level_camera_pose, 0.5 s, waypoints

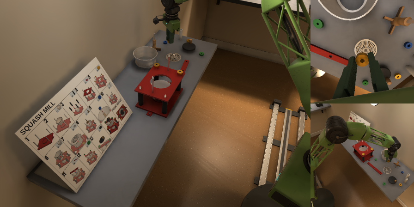R 87 738 1179, -1 100 1, -39 -1 92, 25. Base. Camera 855, 1 72 70, 100 -1 0
R522684545499600501461499592025 B500500500

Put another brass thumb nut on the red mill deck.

R511672517499600500414499551000
